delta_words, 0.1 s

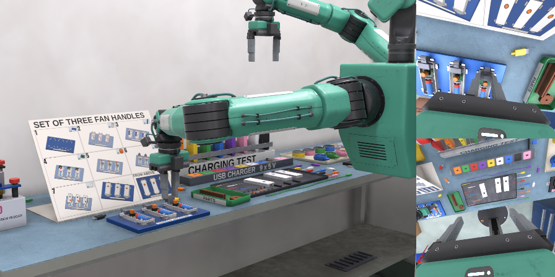R 188 20 1947, 0 100 0, 73 0 68, 110. L -110 404 1611, 0 100 0, 73 0 68, 25. Base. Camera 1255, 0 15 99, 100 0 0

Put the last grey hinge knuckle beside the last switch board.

R right 0 tipaway 0 L right 1 away 1 tipaway 0 close 5 B500500500
